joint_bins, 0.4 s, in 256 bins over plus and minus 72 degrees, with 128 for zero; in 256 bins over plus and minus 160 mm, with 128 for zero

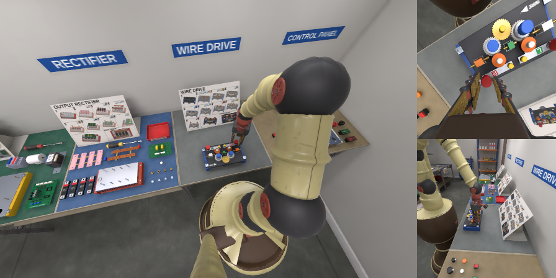R joints 14 -1 39 111 0 31 -167, 436 -103 950, 0 0 -100, 45 89 0, 34. Torso joints 254. Base. Camera 42 175 1730, 50 -12 -86, -23 -97 0

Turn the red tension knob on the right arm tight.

128 128 128 128 128 128 128 65 128 128 128 128
